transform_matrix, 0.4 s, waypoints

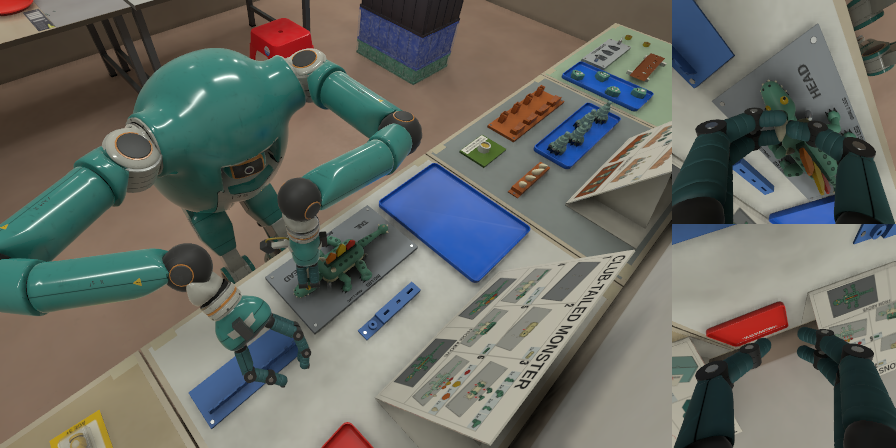R 611 -236 132, 74 19 -64, 3 95 31, 29, tips 0 -23 146, 12 23 146, -12 22 146. L 463 -76 67, 3 2 -100, -81 58 -2, 0, tips 0 10 129, 12 -6 130, -12 -8 131. Base. Camera 795 -324 777, -44 42 -79, 67 74 3
right matrix: -0.671 0.027 0.741 0.611 0.249 0.950 0.191 -0.236 -0.699 0.312 -0.643 0.132; gripper: 0.029; thumb: 0.000 -0.023 0.146; index: 0.012 0.023 0.146; middle: -0.012 0.022 0.146
left matrix: -0.579 -0.814 0.032 0.463 -0.814 0.580 0.019 -0.076 -0.034 -0.016 -0.999 0.067; gripper: 0.000; thumb: 0.000 0.010 0.129; index: 0.012 -0.006 0.130; middle: -0.012 -0.008 0.131
base: 0.000 0.000 0.000

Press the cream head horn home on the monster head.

right matrix: -0.671 0.027 0.741 0.611 0.249 0.950 0.191 -0.235 -0.699 0.312 -0.643 0.132; thumb: 0.000 -0.023 0.145; index: 0.012 0.023 0.147
left matrix: -0.579 -0.815 0.032 0.464 -0.815 0.579 0.022 -0.075 -0.037 -0.014 -0.999 0.062; thumb: 0.000 0.004 0.126; index: 0.012 -0.001 0.127; middle: -0.012 -0.002 0.127
